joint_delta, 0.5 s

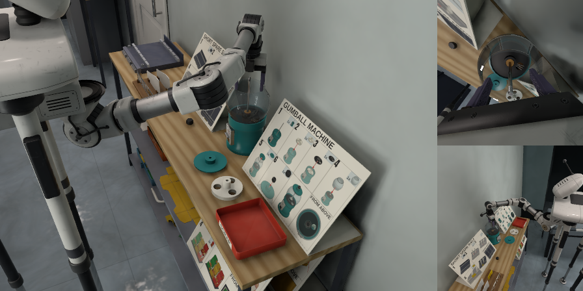R joints 32 108 -86 78 -73 98 -7, 812 93 258, 0 -1 -100, 82 -57 0, 79. Torso joints 680. Camera 197 -964 909, 34 72 -60, 91 -42 0

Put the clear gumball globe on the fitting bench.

R497512508488508513495514
